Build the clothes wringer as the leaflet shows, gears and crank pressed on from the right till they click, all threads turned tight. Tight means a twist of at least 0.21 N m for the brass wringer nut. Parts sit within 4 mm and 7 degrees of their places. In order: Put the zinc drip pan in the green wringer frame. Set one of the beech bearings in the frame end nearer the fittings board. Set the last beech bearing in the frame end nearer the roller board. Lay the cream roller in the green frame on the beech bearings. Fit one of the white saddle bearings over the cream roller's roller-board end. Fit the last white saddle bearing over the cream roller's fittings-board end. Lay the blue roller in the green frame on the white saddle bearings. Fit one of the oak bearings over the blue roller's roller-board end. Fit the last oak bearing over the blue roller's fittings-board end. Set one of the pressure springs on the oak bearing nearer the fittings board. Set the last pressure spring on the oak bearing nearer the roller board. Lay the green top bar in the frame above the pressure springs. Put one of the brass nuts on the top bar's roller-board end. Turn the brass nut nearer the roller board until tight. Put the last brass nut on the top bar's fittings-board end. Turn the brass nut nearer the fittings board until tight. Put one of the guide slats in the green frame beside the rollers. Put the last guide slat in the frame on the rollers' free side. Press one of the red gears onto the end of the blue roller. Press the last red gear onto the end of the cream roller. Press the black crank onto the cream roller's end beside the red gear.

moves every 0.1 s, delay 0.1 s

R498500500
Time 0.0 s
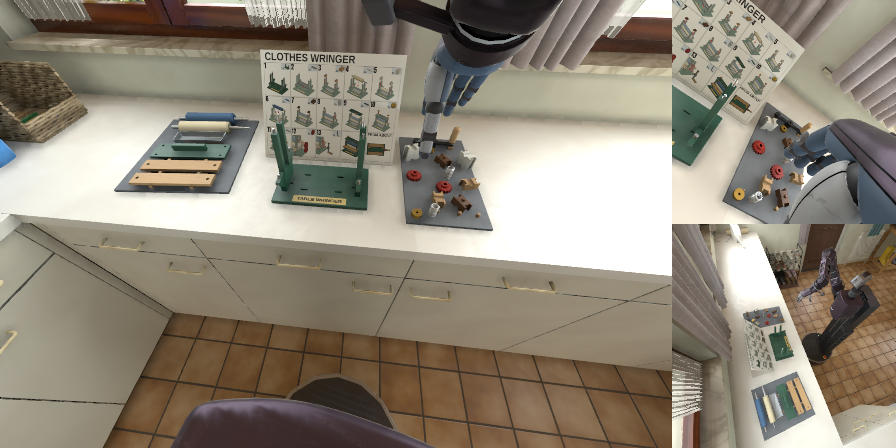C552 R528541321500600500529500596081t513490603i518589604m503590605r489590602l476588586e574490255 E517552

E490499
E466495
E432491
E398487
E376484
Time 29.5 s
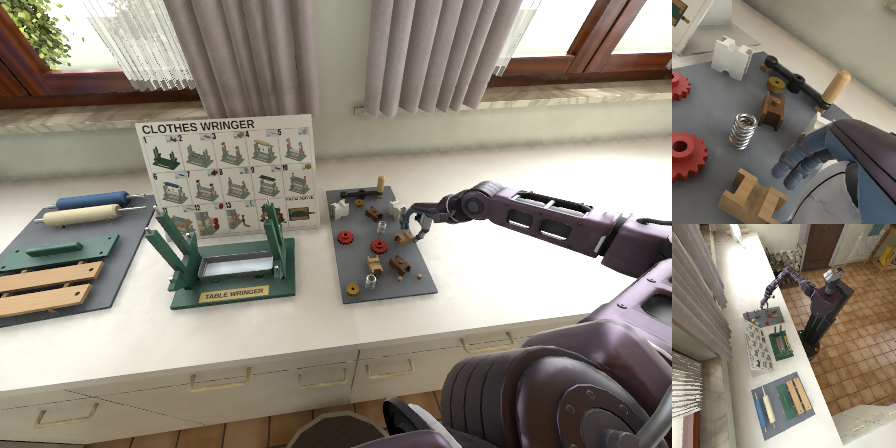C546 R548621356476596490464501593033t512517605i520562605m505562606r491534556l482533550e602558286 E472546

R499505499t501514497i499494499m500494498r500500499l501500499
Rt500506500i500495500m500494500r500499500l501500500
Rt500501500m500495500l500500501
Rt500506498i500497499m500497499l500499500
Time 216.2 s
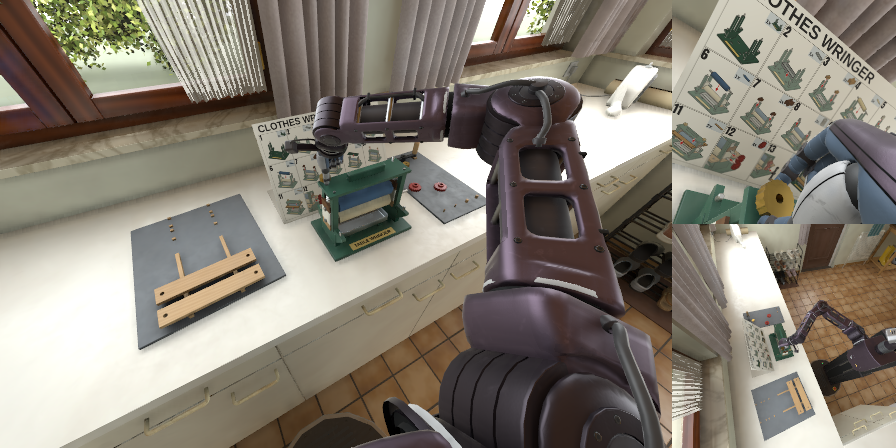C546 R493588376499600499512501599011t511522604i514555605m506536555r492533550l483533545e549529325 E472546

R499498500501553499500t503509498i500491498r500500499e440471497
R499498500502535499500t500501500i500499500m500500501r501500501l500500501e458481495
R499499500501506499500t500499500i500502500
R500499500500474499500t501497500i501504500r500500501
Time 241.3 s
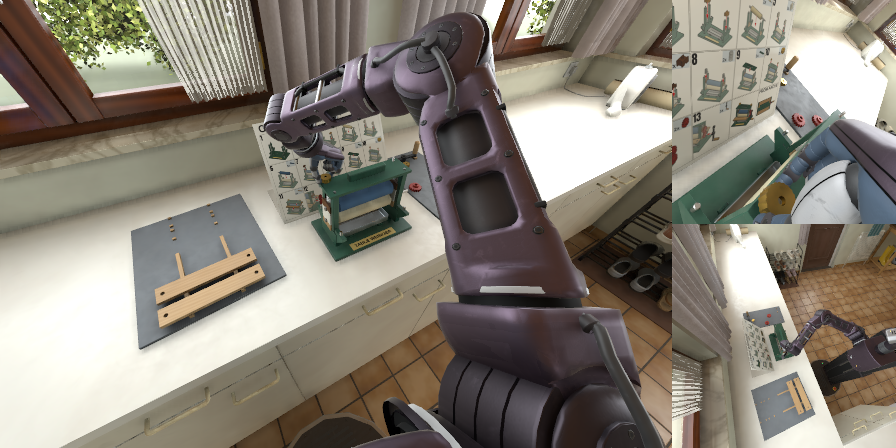C546 R493588376499600501574500567015t514520605i512557605m505537553r492536547l482536542e528520323 E472546

Rt499494500i500507500m500499504r500500503l500499501
Rt498496500i500504500m500499506r500498505l501498504
Rt498499500i500501500m500499506r500499503l501497504
R500499498500495499500t499501500m500500505r500498504l500499505
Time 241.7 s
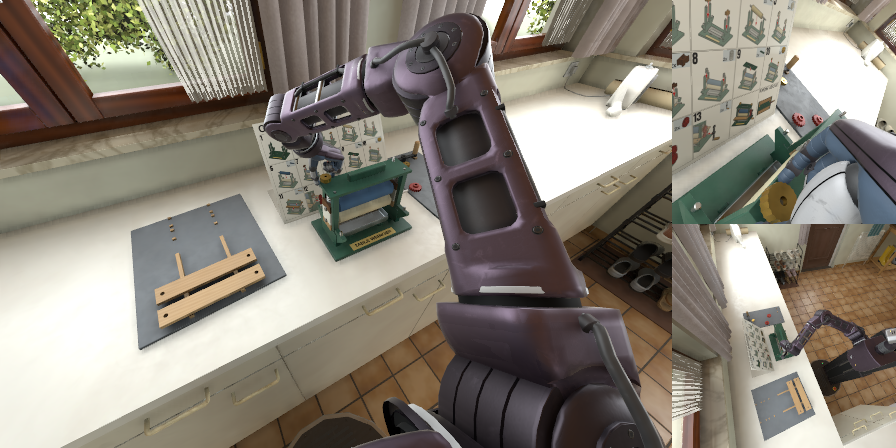C546 R493589376500600501574500567022t513515605i512563605m505536558r492535551l482533546e528520323 E472546

R500498499499477499500r500499504
R500499499499456499500m500501502
R500499498499443500500l500500501e560512501
R499499497500440501500m500500501r500500501e568531503
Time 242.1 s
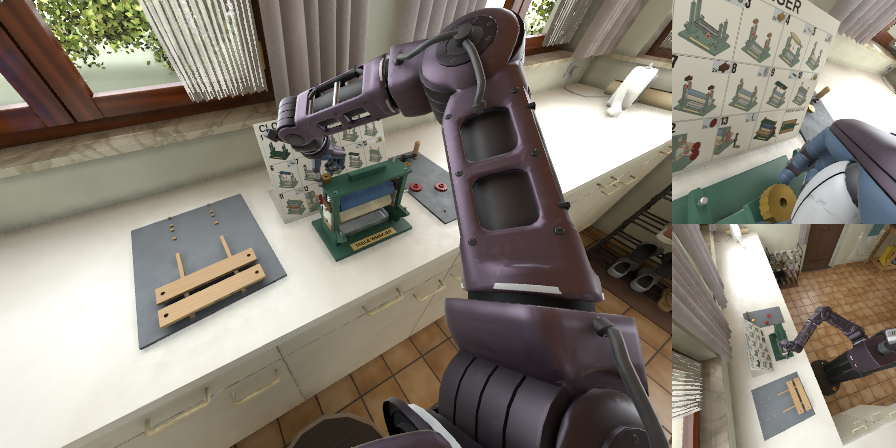C546 R493589376501600500535500594021t513516605i512562605m505537562r492534555l482533549e541520322 E472546

R500499498500440501500l501500501e564539501
R500499499500441500500
R499499499501443500500
R499499498501446501500
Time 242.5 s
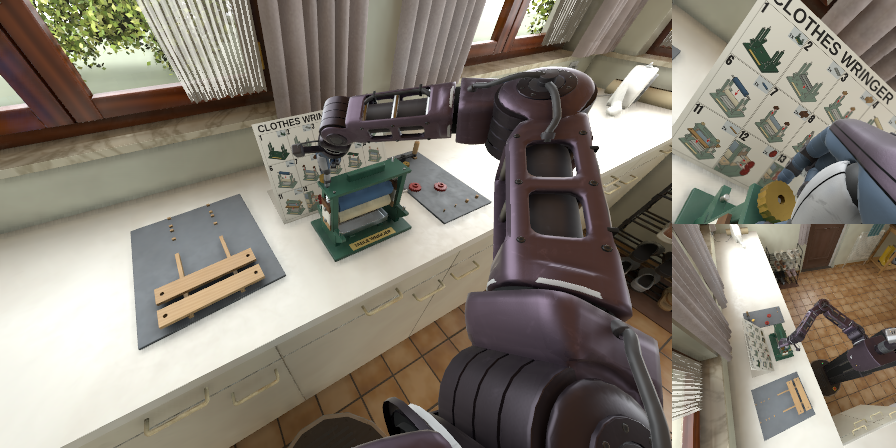C546 R492588375501600500458501591021t513516605i512562605m505536562r492534555l482533550e560532322 E472546

R500499498500448501500
R500499499500450500500e506528504
R499499500500458500500
R499500499500475501500
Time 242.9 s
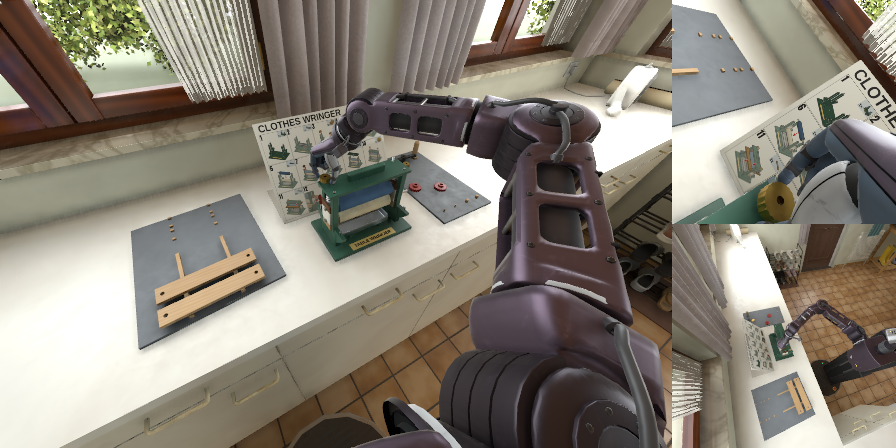C546 R493588375501600500412501547021t513516605i512562605m505536562r492534555l482533550e564541322 E472546

hold
hold
hold
hold
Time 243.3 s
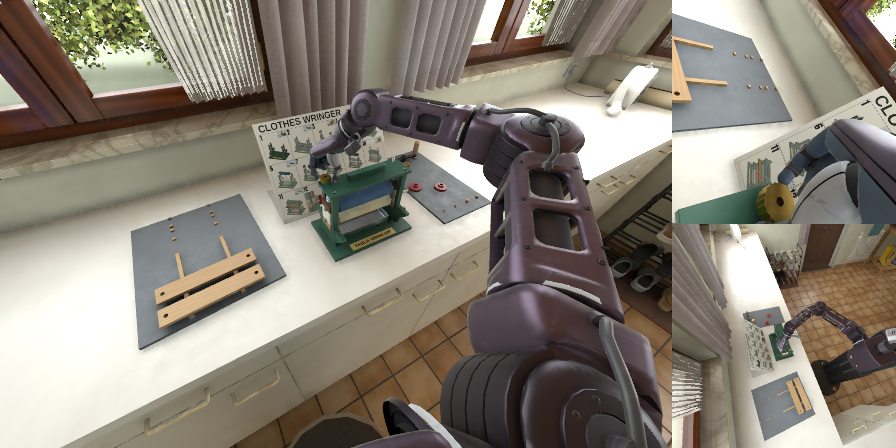C546 R493588375500600500408500539021t513516605i512562605m505536562r492534555l482533550e563543323 E472546

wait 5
R499500499
R498500499t500511500i501490500
Rt500507499i501494499
R499499498t501517496i502484496m500500498r500500498l500500498
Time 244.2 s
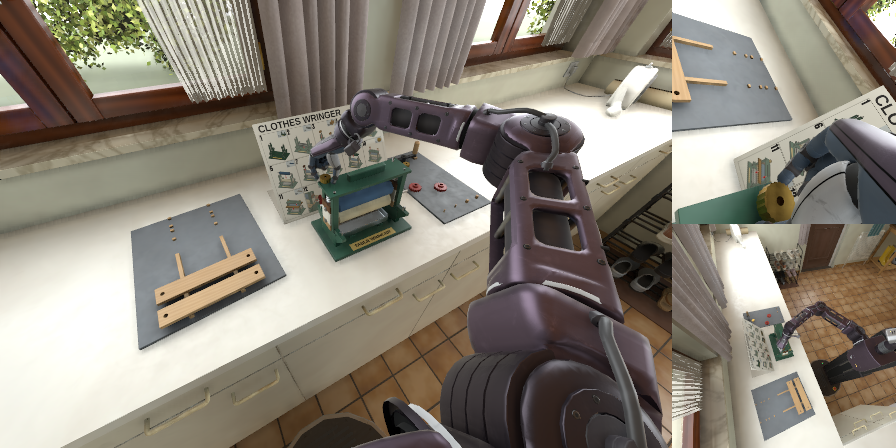C546 R492589375500600500408500539016t513519605i513558605m505536562r492534555l482533550e563543323 E472546

Rt502526490i503478491m500500497
R499499499501502499500t503529488i504475489r500500497l500500498
R499498500501507500500t502525490i503478491m500500497l500500498
R499498500500511500500t502527489i504476489r500500498
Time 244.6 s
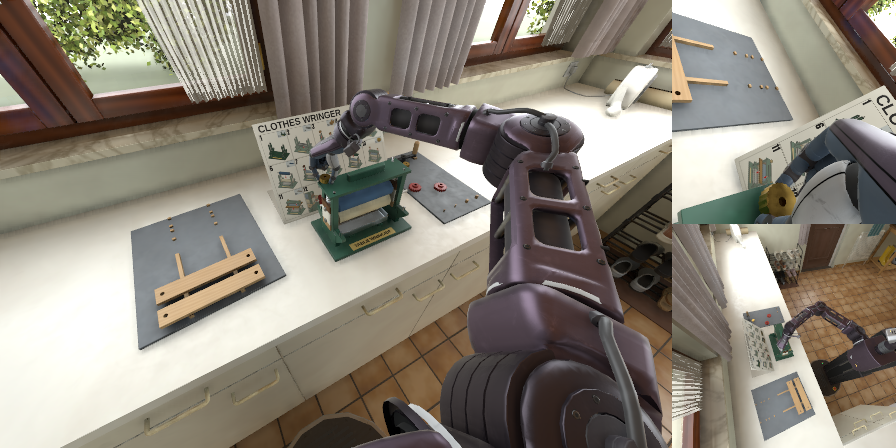C546 R492589375501600500409501541011t514522604i513555604m505536559r492534553l482533548e563542323 E472546

R499498501500513500500m500500497r500500498l501500498
R499499501500513500500r500500498
R499499501501513500500i500479490m500500497r500500498l500501498
R499498500501513500500
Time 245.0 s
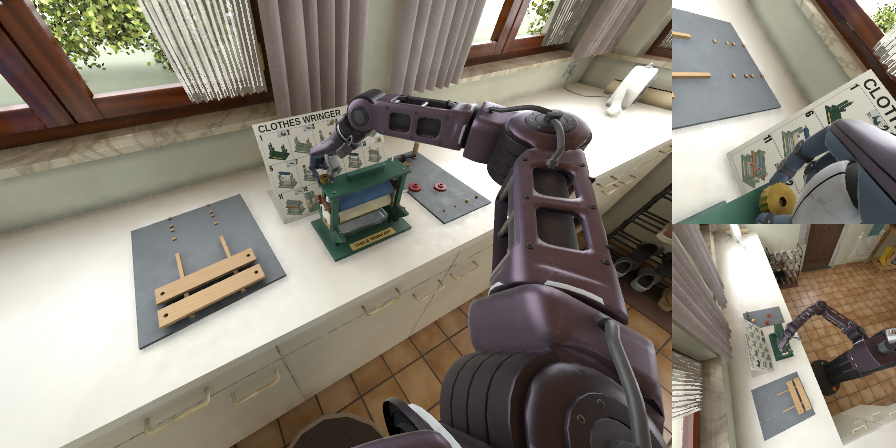C546 R492589375500600500417501555009t513523604i519552604m505536556r492534551l483533545e564541322 E472546

R499498501501513500500t504527489m500500498r500501498l500500498
R499498501500513500500
R499499501500513500500t507527489m500501499r500501498l500501499
R499499502500514500500
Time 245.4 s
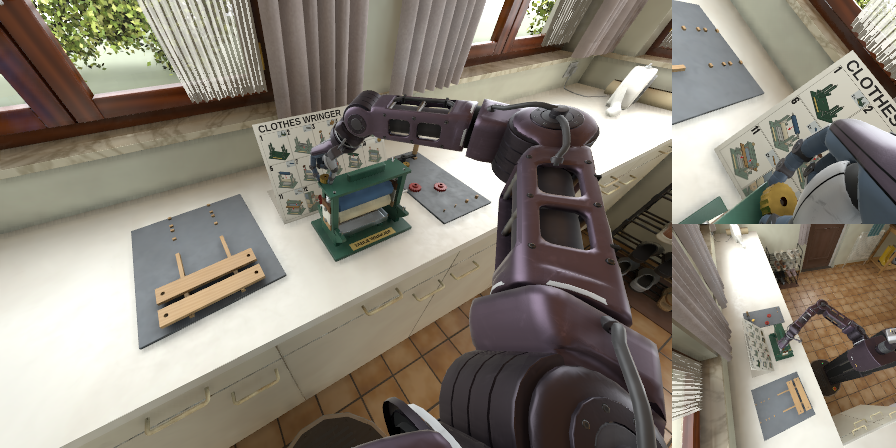C546 R492589375501600500427501568009t510523604i519552604m505537554r492534548l482534543e564539322 E472546

R499498502501514500500t509526489i498479490m500501499r499501499
R499498502501514500500
R500499502501513500500t511527489r500501499
R500500501500498500500i501480492
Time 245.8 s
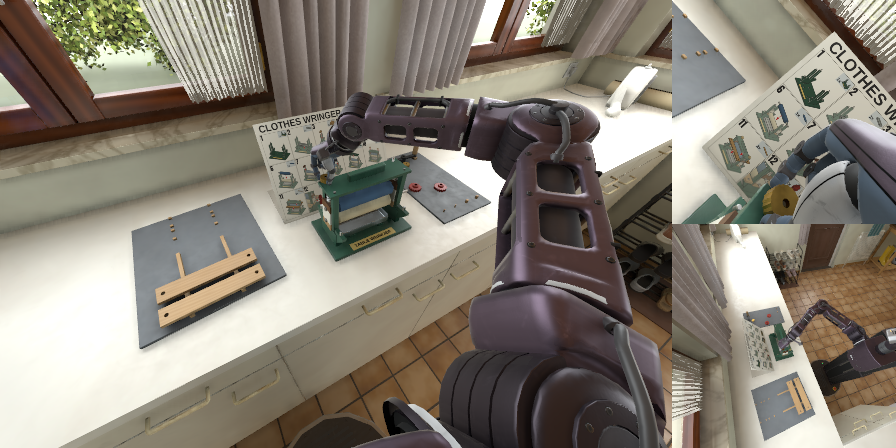C546 R492589375501600500440500580010t510523604i516552603m505538553r491535547l482535543e564538323 E472546

hold
Rt503525489i503477490
Rt495511496i504479490
hold
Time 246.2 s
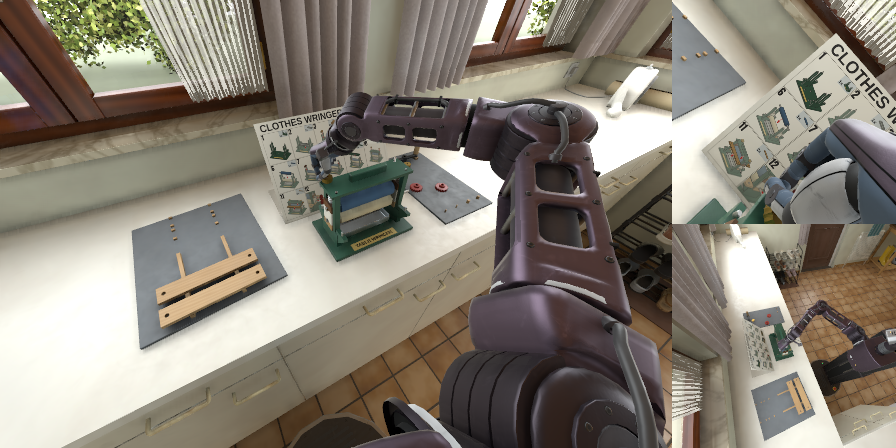C546 R492589375500600500437501577000t522544596i515546602m505538553r492536547l482535543e565538321 E472546

Ri503479489
R501499498500500500500t495508496
Ri504478489
hold
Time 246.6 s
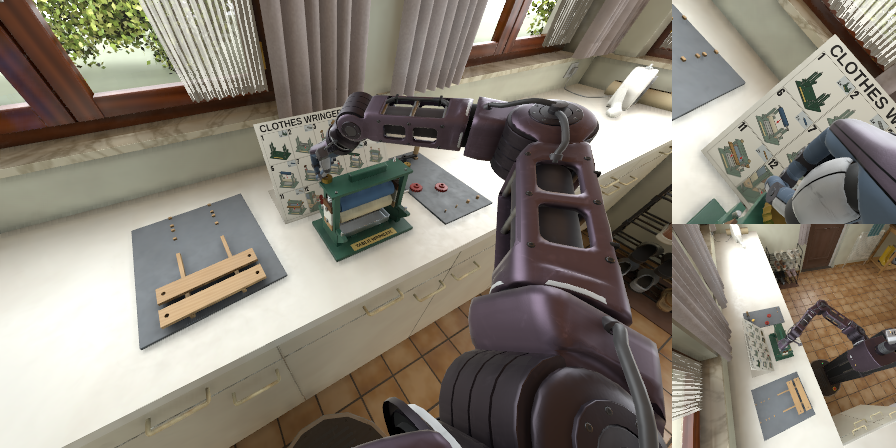C546 R491589375500600500437500577000t522545598i515546603m505538553r492536547l482535543e564538322 E472546

Rt495510495i504478488
Rt496510495
Rt495503498i503485492m500500501r500500501l500500501
Rt492485505i500503500m500500503r500499505
Rt491469506i499519502m500500506l501497505
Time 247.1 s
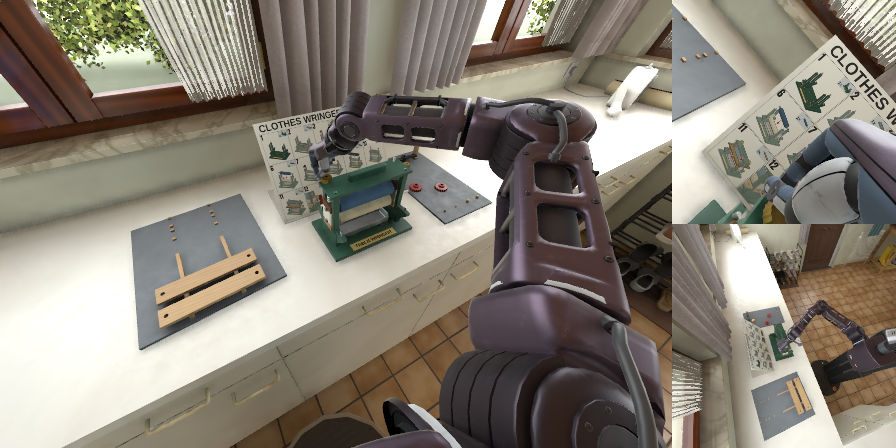C546 R491589375500600500436500577000t521544598i514546603m505538554r492535548l482535544e564538322 E472546

Rt491466506i498522502m500499508r500498506l501498505
Rt491467503r500499504l500499504
Rt490473500m500500504r500499503l500500502
Rt497493500i500502500
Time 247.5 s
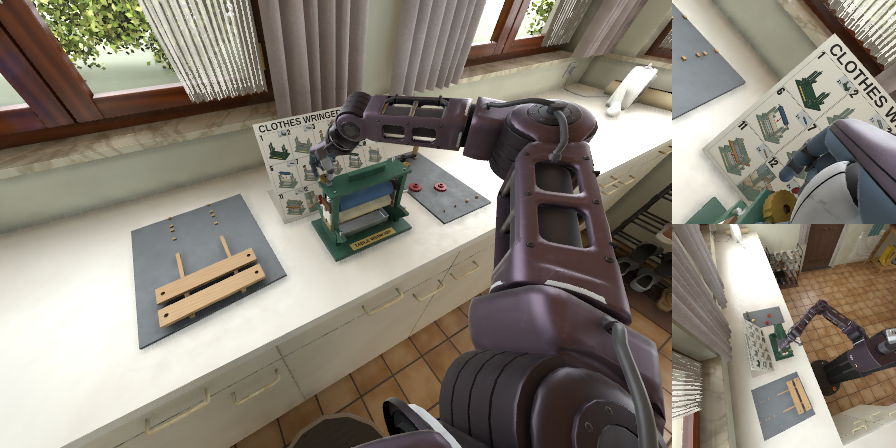C546 R491589375500600500437500577032t512507604i512568605m505537562r492534554l482533549e563539322 E472546

Rt501503500m500500501l500500501
R499499498l500500501
R503499498t501504500
R504499499500501500500
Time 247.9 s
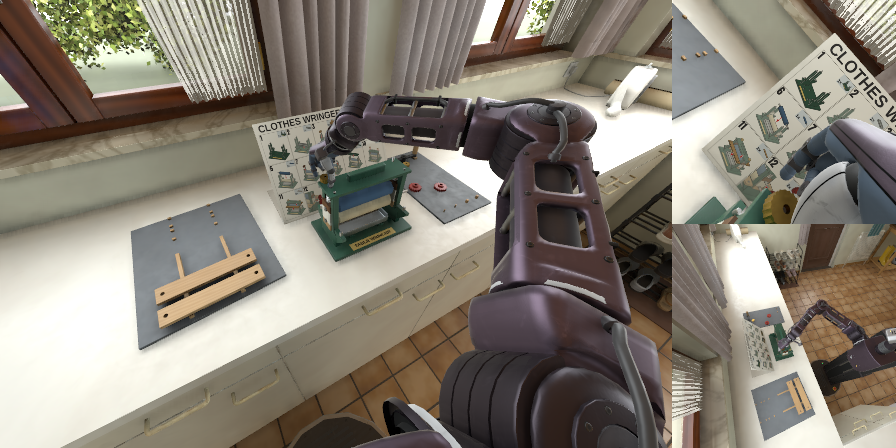C546 R492589375500600500437500577030t512510604i512568605m505537563r492533555l482533550e564539322 E472546

Rt500501500
hold
hold
hold
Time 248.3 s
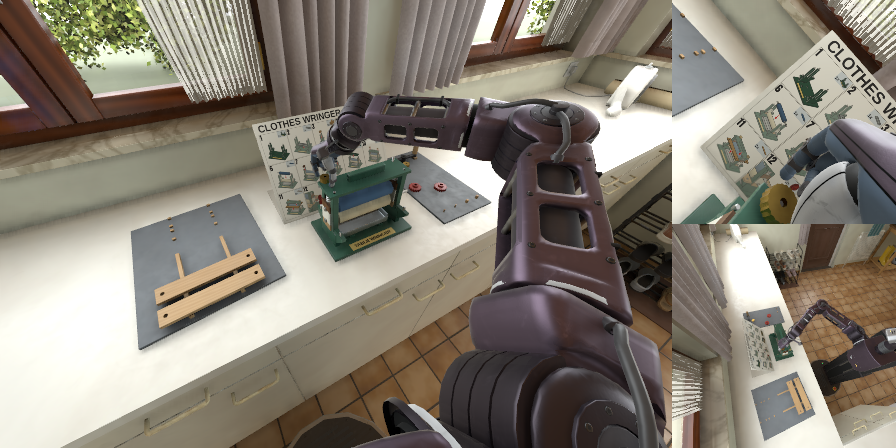C546 R492589375500600500437501578029t512510604i512568605m505537563r492533555l482533550e564539322 E472546

hold
R499499498
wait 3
R500499500
R501498501
hold
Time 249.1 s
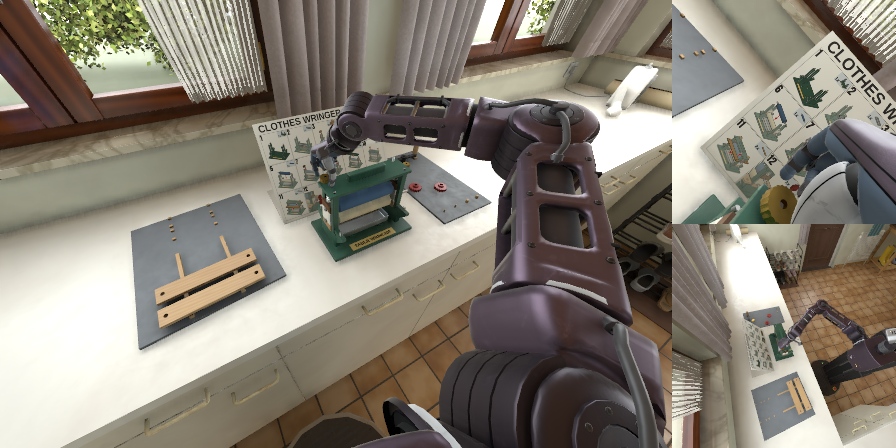C546 R492588375500600500437500578029t512510604i512568605m505537563r492533555l482533550e564539322 E472546

hold
hold
Rt500505500i500495500
hold
Ri500495500
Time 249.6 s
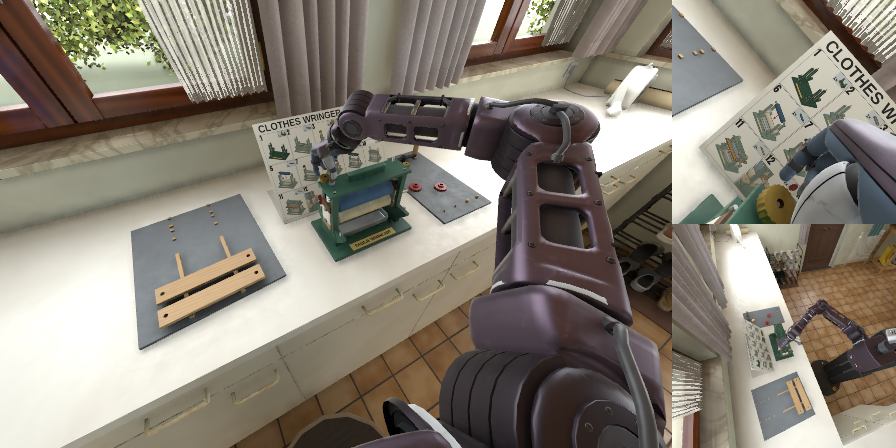C546 R492588375500600500437500578024t512514604i512564605m505537563r492533555l482533550e564539322 E472546

Rt501503500i501496499
Rt501509499i501490498m500500498r500501499l500500499
Rt500502500i500496500m500500499r500501500l501500500
R500499499500499500500t501509499i501491499m500500498r500500499l500500499
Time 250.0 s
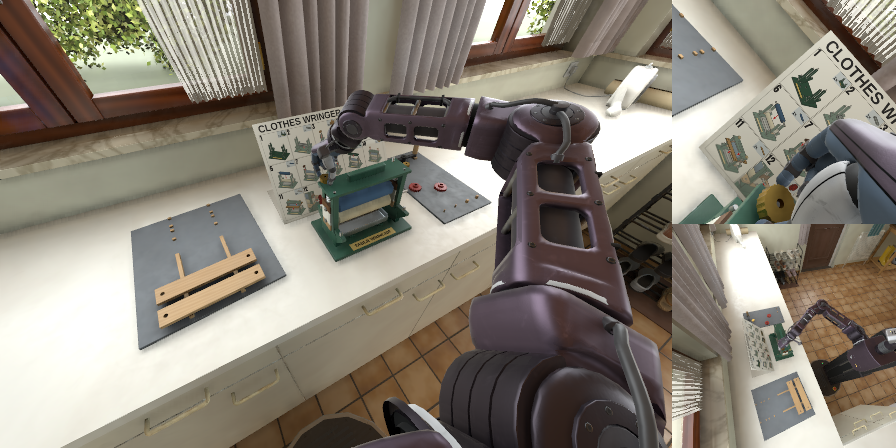C546 R492588375500600500437501578015t513519604i513557604m506537561r492534555l482533549e564539322 E472546

R500499499500493500500t500497501i500505501m500500501r500500501l500500501
R499499499501487500500
R499500499501489500500t499495501i499507501
Rt499498500i499503500
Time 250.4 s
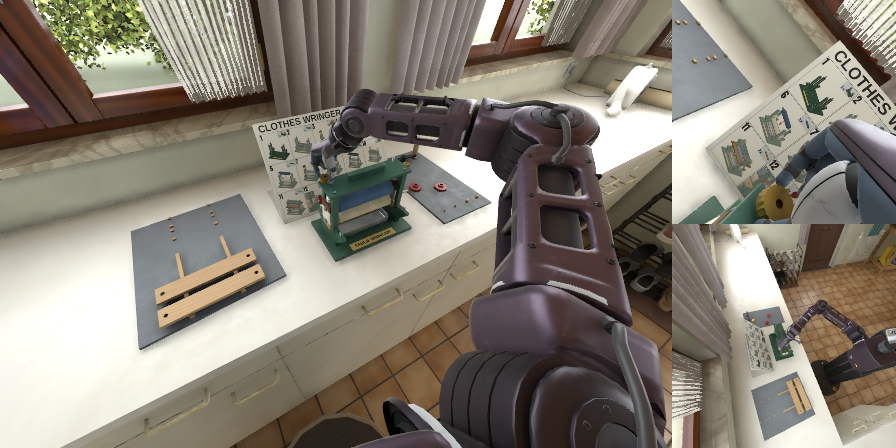C546 R492588375500600500428500570020t513517605i513561605m506537562r492534555l482533550e564540322 E472546

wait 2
Rt500501500
R500499498
hold
Rt500512500i501488500
Rt501508499i501493499l500500499
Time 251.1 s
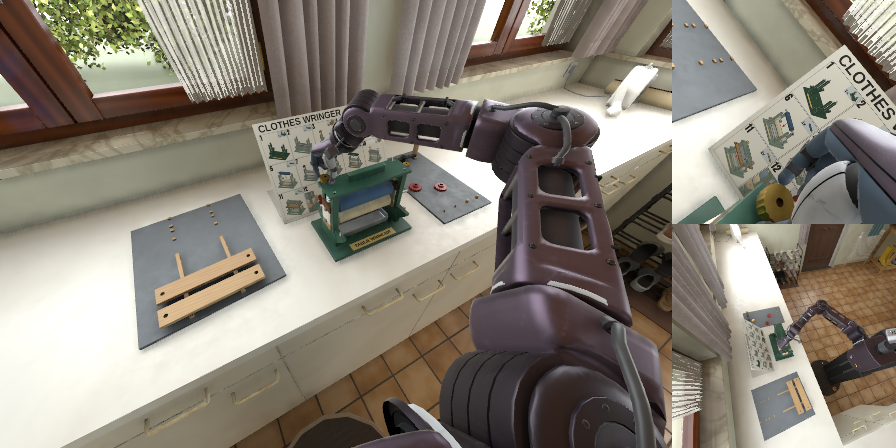C546 R492588375500600500428500569017t512519605i513560605m506537562r492534555l482533550e565540322 E472546

Rt500501500i500497500
Rt501508498i501494499
Rt501519494i502482494m500500498r500500498l500500499
Rt503530488i505472488m500500497l501500498
R499499499500502500500t503532487i505471487r500500497
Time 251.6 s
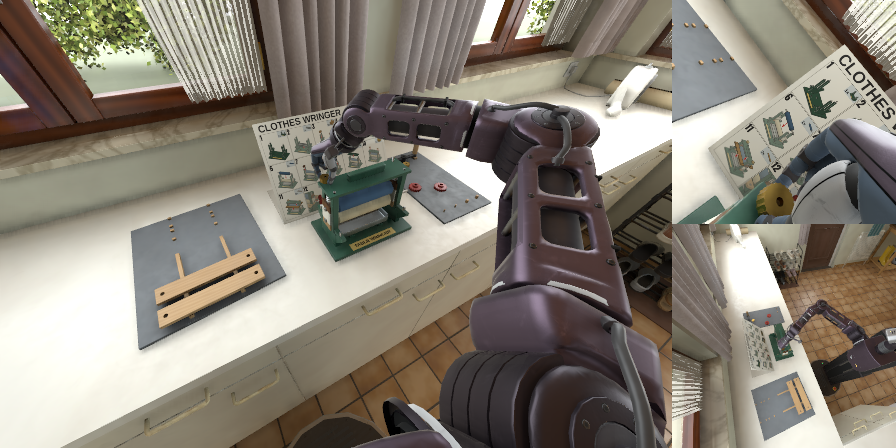C546 R493588375500600500428500569011t513522604i513555605m506537561r492534554l482533549e565540322 E472546

R499499499500507500500m500500497l501500498
R499499499500511500500r500500498l500500498
R499499499500513500500m500500497r500500498l500500498
R499499499500513500500r500500498l500500498
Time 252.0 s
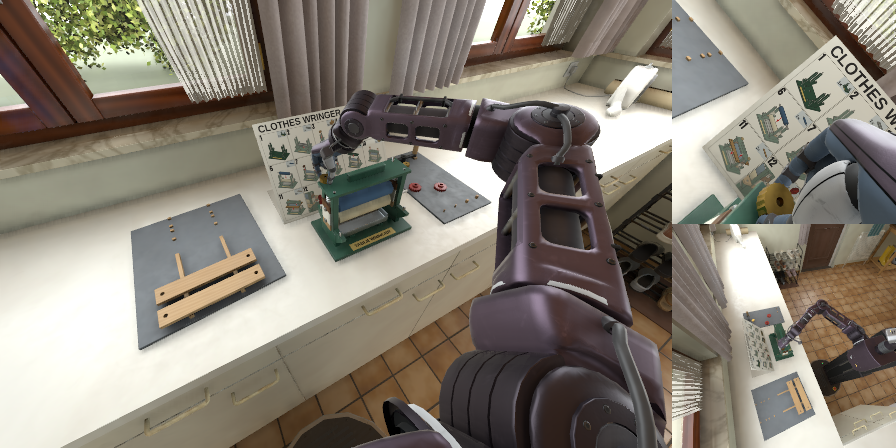C546 R492588375500600500437500578011t511522605i514554605m506537557r492534551l482533546e564539322 E472546

R499499499500512500500
R500499499500512500500t506532487m500500498r499500498l500501498
R500499499500513500500e495494501
R500499499500513500500t509532486i504473487m500500498r500501498
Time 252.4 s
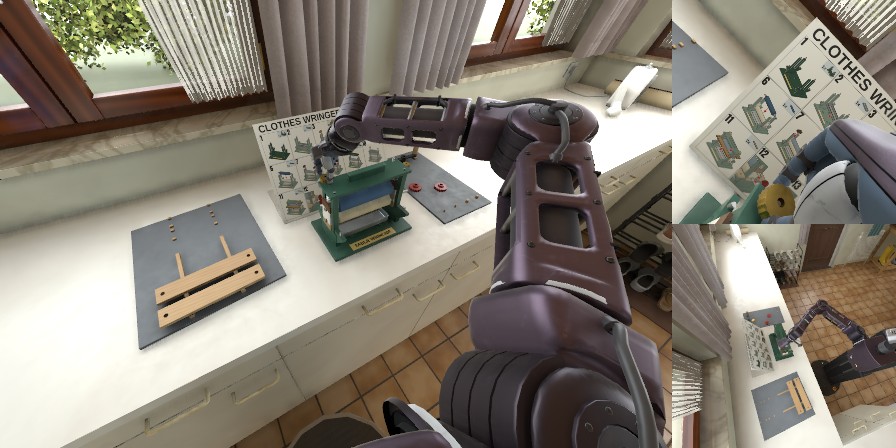C546 R493588375500600500451500587010t508522604i514554605m506537555r492534549l482534544e563538322 E472546

R500499499500513499500
R500499500500513499500
R500499500500513500500t512531487m500501499r500501499l500501499
R500499499501511500500
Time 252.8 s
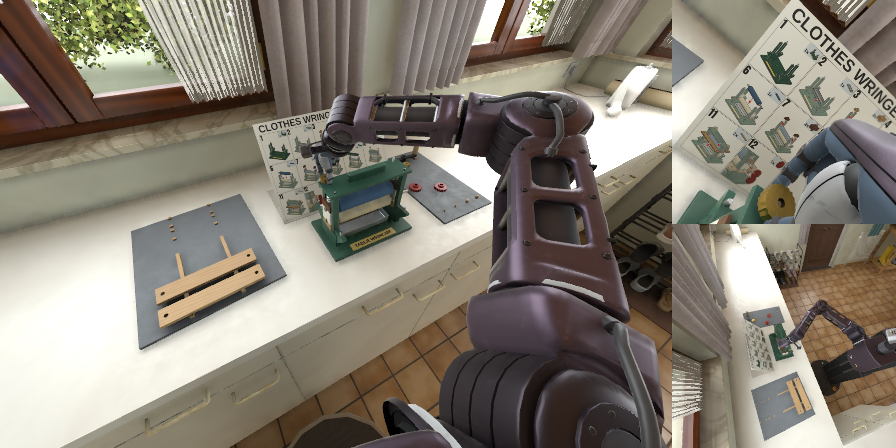C546 R493588375500600500467500594010t506522604i514553605m506537554r492535548l482534543e561536323 E472546

R500499499500508500500
R500499499500506500500t515532486m500500499r499501499
R500499499500505500500
R500499499500505500500
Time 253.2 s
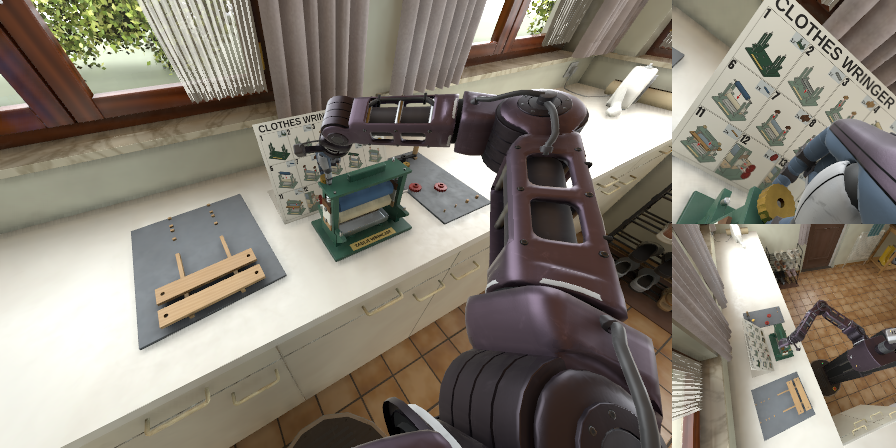C546 R493588375500600500474500597011t506522604i514553605m506538553r491536547l482535543e560536323 E472546

R500499499500505499500
R500499499500505499500t517532486
R499499498500505500500
R500499498500505500500
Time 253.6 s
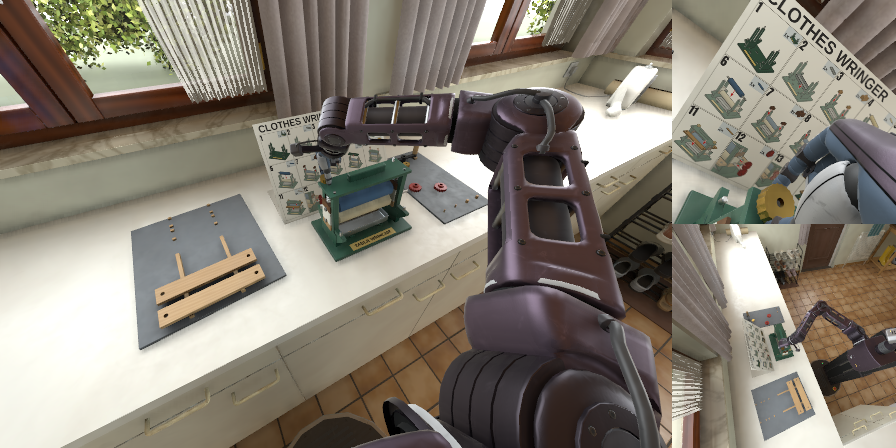C546 R493588376501600500480500598011t506522604i514553605m506538552r491536547l482535543e559536323 E472546

R499499498500505500500
R499499499500505500500t518532485i504474488
R499499498500499500500
hold
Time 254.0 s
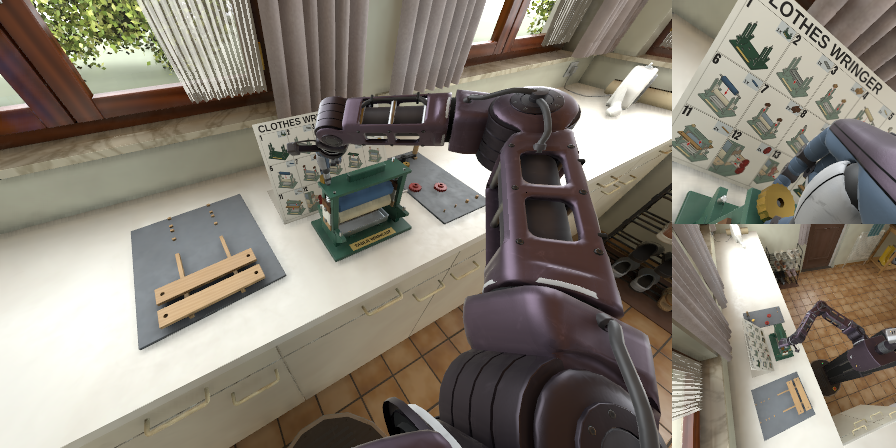C546 R493588375500600500484500599011t508522604i513554605m506538552r491536547l482535543e558536324 E472546

R500499498t518533485i505475489
hold
hold
Rt511524491i503481493
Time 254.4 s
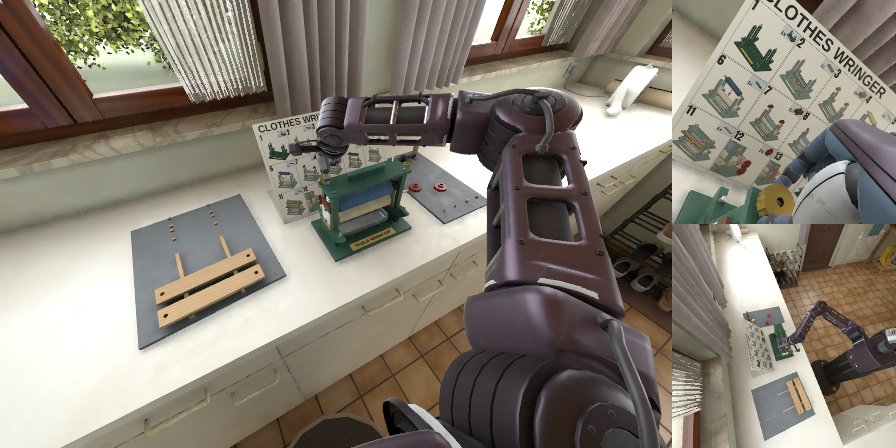C546 R493588375500600500481500598012t511521605i513554605m506538552r491536547l482535543e558536323 E472546

Rt503507499i501494499
Rt499499500i500501500
Rt500497500i500503500
Rt501494500i500505500
Rt502494500i500507500m500499505r500500501l501498502
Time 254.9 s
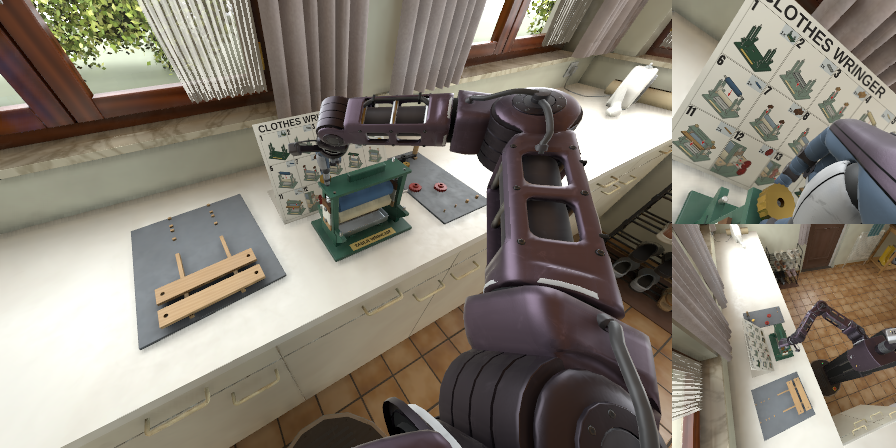C546 R493588375500600500482500598016t510519605i513557605m506538552r491536547l482535543e558536323 E472546

Rt502497500i500505500m500499507r500498505l500498505
Rt501500500i499502500m500499507r500499504l500499503
R499497499t501502500m500500505r500499505l500500502
R499490499i500499500r500499504l500500501
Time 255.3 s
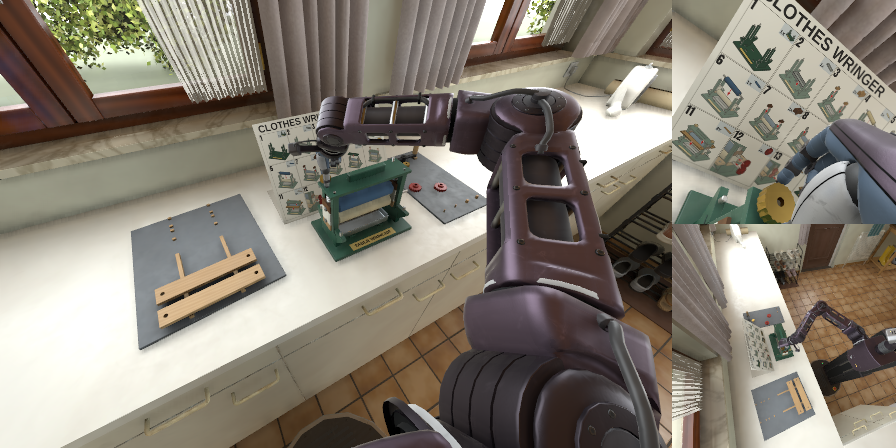C546 R493588375500600500482500598022t512515605i512563605m506536560r491535551l482533546e558536324 E472546

R500483498
R500480498m499500501r500500502l500500501
R500483498l501500501
R499490499m500500501l501500501
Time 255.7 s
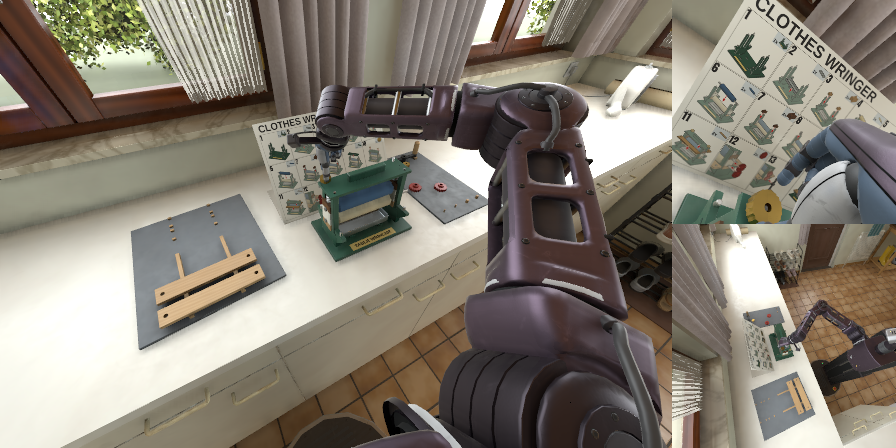C546 R493582375500600500482500598020t513516605i513562605m505536562r491534555l481533548e558533323 E472546

R499495499l501500501
Rl500500501
Rl500500502
hold
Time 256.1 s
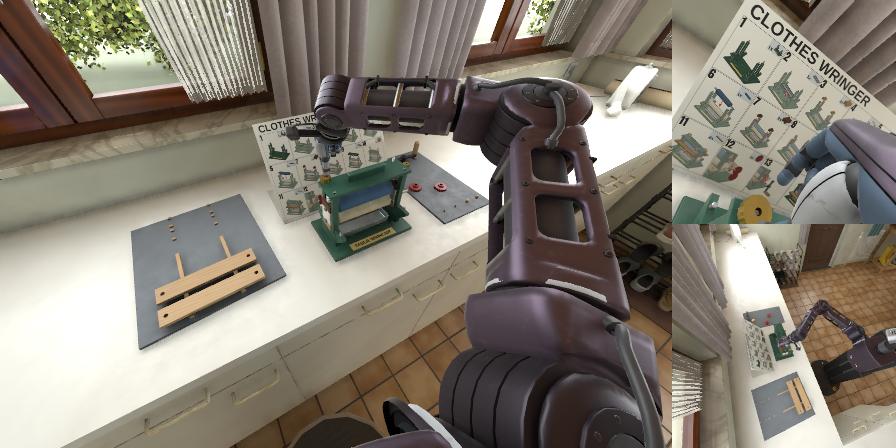C546 R493581375500600500482500598020t513516605i513562605m506536562r491534555l482533550e558533323 E472546

hold
hold
R500500498
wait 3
R509498501500494500500t500497500i500504500
R520497504500487500500
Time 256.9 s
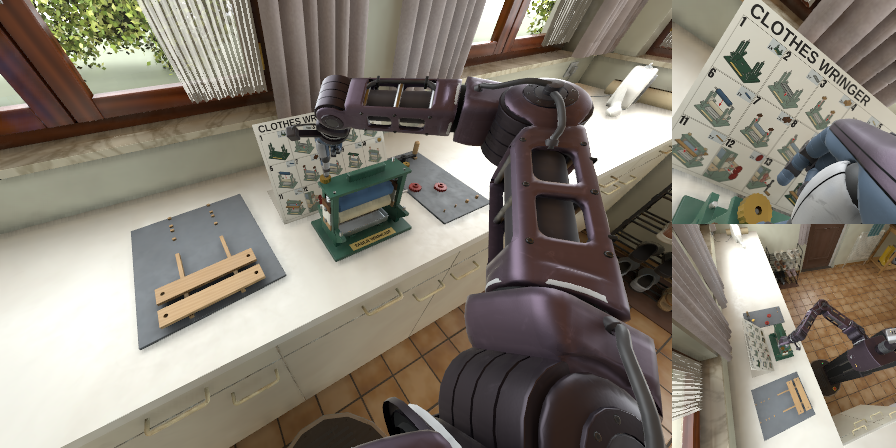C546 R494581375501600500480501598021t513516605i513563605m506536562r491534555l482533550e560533322 E472546

R533495507500479500500i500503500
R540495509500474500500
R545494511500470500500
R545494511500469500500e527512486
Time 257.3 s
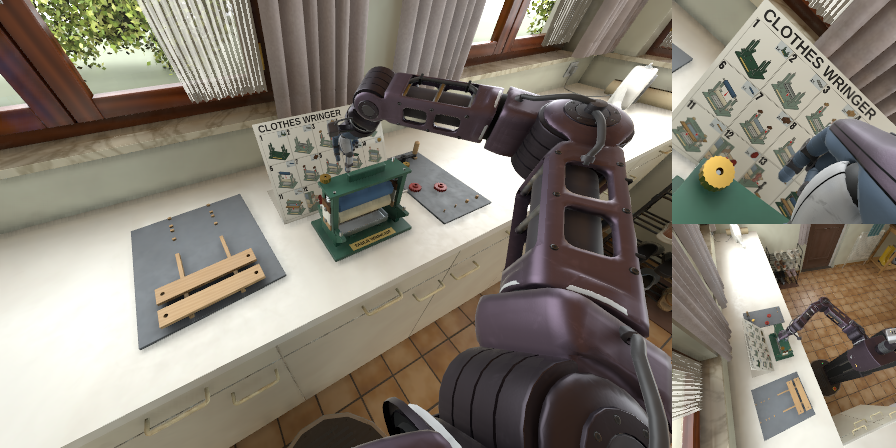C546 R508579379500600499450501587025t512514605i513566605m505536562r491534555l482533550e572538317 E472546

R545494511501469500500e519507489
R544493511501469500500e511507494
R542494511501471500500
R540495510500473499500
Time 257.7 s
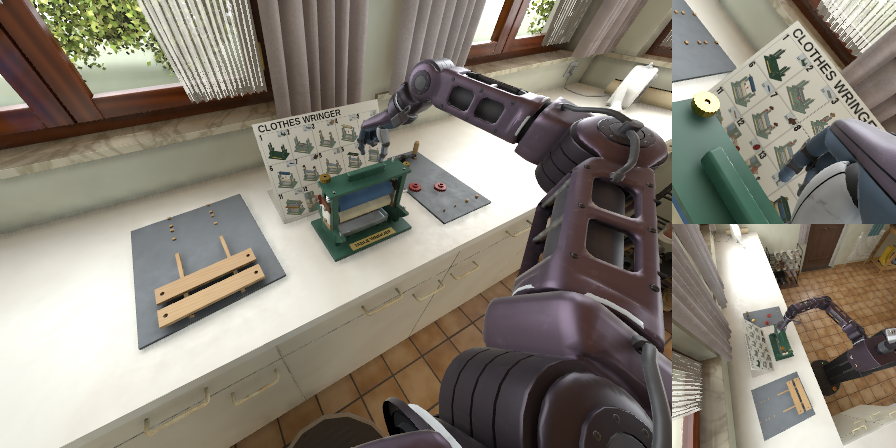C546 R526577384500600500420500560025t512514605i513566605m505536562r491534555l482533550e577542314 E472546

R531496507501478499500
R521496504501484500500
R510498501500491500500
hold
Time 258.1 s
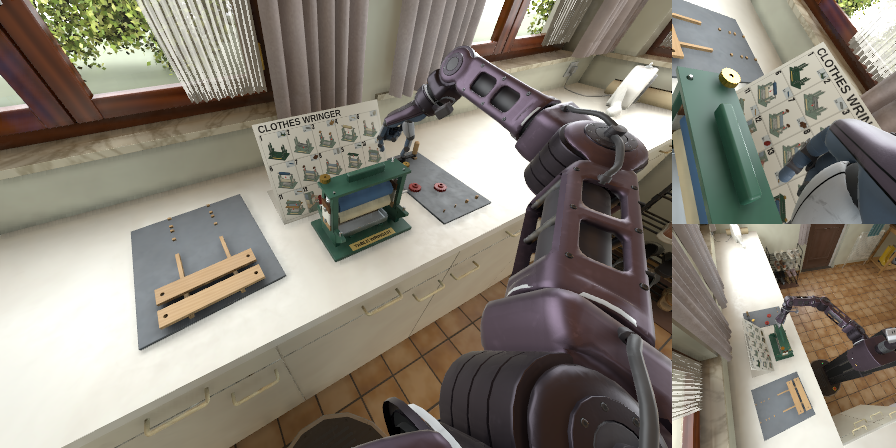C546 R535576386499600500408499540025t512514605i513566605m505536562r491534555l482533550e575543316 E472546

R499499499500499499500
hold
hold
B500499501
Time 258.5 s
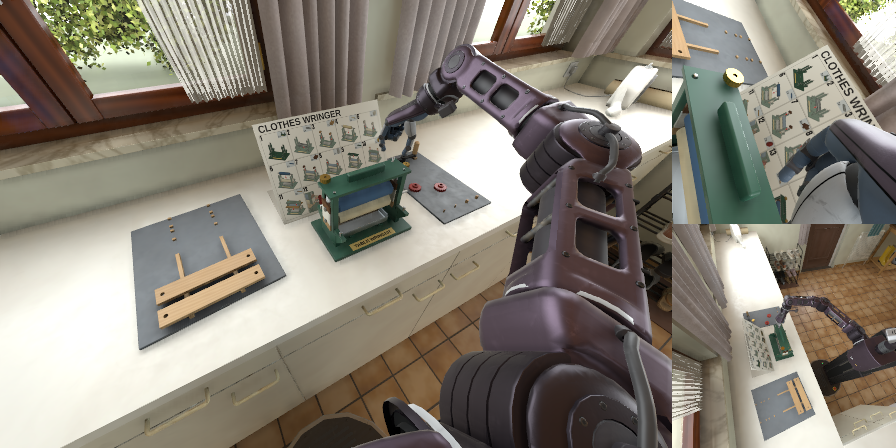C546 R535576387500600500408500539025t512514605i513566605m505536562r491534555l482533550e574542317 E472546

B499496502
B498491505
B496486508
R502500499 B495481511
